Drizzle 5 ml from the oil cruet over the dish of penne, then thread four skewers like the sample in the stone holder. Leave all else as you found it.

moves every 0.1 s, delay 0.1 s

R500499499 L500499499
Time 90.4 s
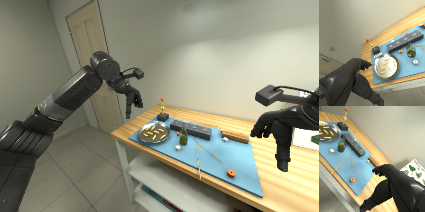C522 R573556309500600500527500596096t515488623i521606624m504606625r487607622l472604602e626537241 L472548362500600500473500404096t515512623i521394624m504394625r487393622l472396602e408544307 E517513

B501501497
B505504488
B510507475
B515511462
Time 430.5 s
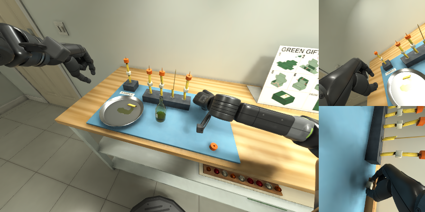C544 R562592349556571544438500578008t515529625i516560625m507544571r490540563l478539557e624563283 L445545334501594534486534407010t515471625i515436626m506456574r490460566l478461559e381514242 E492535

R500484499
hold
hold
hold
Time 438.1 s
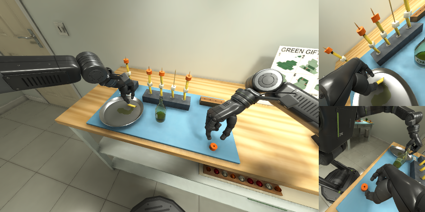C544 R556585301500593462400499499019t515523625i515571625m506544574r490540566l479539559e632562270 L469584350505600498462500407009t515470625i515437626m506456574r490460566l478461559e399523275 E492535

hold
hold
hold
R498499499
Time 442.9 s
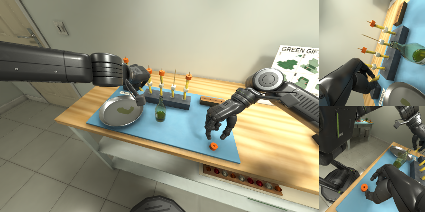C544 R556585301500593463400499499019t515523625i515571625m506544574r490540566l479539559e632561270 L483567352478584550430522432001t515466625i516443626m506456572r491460565l478461558e409510275 E492535

L513484498515509511500
L512484498515509510500
L512484499515509510500
L512483499514509510500
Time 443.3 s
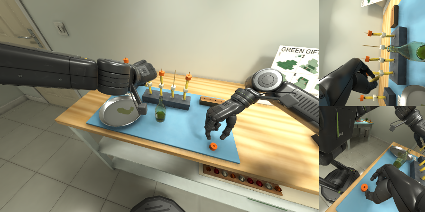C544 R556585301500593463400499499019t515523625i515571625m506544574r490540566l479539559e632561270 L488560352474567569419523447001t515466625i516443626m506456572r491460565l478461558e412508275 E492535

L514483499514509510500
L517483500515509510500
L520483501515509510500e514495504
L524482502514509510500
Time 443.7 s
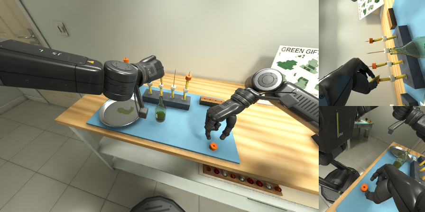C544 R556585301500593463400499499019t515523625i515571625m506544574r490540566l479539559e632561270 L495553353475547585409519463001t515466625i516443626m506456572r490460565l478461558e415506276 E492535

L528480502514509510500
L532480502515509510500
L535479503515509510500
L535480503514509510500e527495505
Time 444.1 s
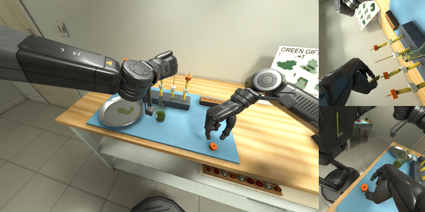C544 R556585302500593463400499499019t515523625i515571625m506544574r490540566l479539559e632561270 L508544356481525595403511478001t515466625i516443626m506456572r490460565l478461558e423504278 E492535

L532482503513508509500e526495504
L523494502510506507500
L514505501506504504500
L505507500
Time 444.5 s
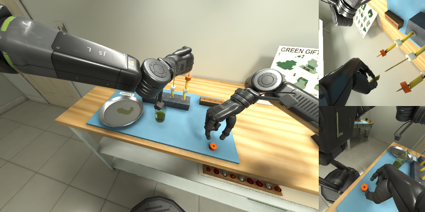C544 R556585302500593463400499499019t515523625i515571625m506544574r490540566l479539559e631561270 L520539357489508599401502489001t515466625i516443626m506456572r490460565l478461558e433503281 E492535

L500502499501501500500
hold
hold
hold
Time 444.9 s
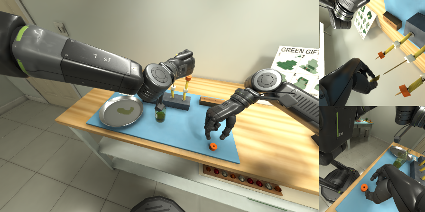C544 R556585302500593463400499499019t515523625i515571625m506544574r490540566l479539559e632561270 L521541357490506599400501490001t515466625i516443626m506456572r491460565l478461558e434505282 E492535

hold
hold
hold
hold
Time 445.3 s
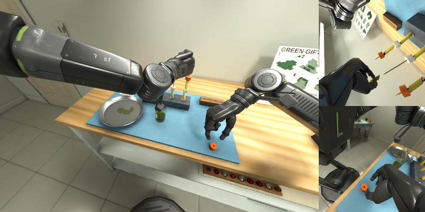C544 R556585302500593463400499499019t515523625i515571625m506544574r490540566l479539559e632561270 L521541357490506599400501490001t515466625i516443626m506456572r491460565l478461558e433505282 E492535

L498499499
hold
hold
hold
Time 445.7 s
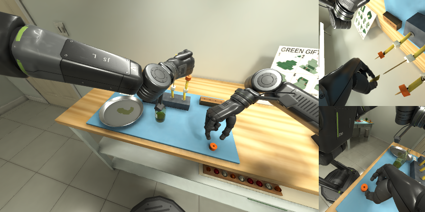C544 R556585302500593463400499499019t515523625i515571625m506544574r490540566l479539559e632561270 L521541358490506599400502490001t515466625i516443626m506456572r490460565l478461558e433505282 E492535

L499501498498500501500
L499504498497500501500
L500507498498500500500
L500510499
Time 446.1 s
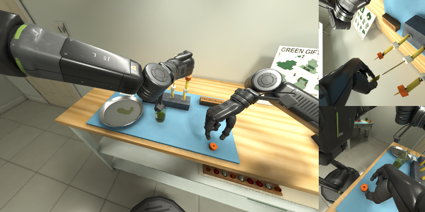C544 R556585302500593463400499499019t515523625i515571625m506544574r490540566l479539559e632561270 L521542357490509599400500490001t515466625i516443626m506456572r490460565l478461558e433505282 E492535

L499510499499500500500
L499512499
L499517498e503510507
L499524498e504515510
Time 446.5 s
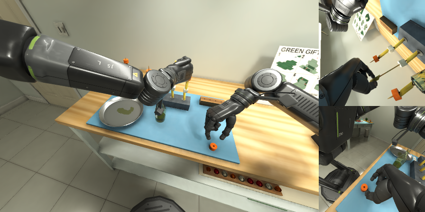C544 R556585302500593463400499499019t515523625i515571625m506544574r490540566l479539559e632561270 L521548357490510599400500490001t515466625i516443626m506456572r491460565l478461558e434508284 E492535

L499527499499500500500e503518511
L499526499497500500500e502517510
L499519499494500499500e503508505
L500510499491500499500
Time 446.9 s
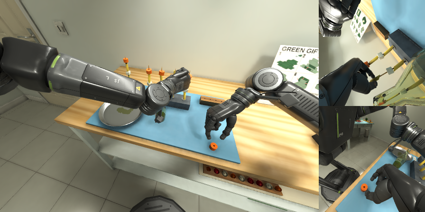C544 R556585301500593463400499499019t515523625i515571625m506544574r490540566l479539559e632561270 L521559357490513599400500490001t515466625i516443626m506456572r491460565l478461558e434514287 E492535

L500505499489500499500
L499504499489500499500
L499504499490500499500
L499503499492500499500
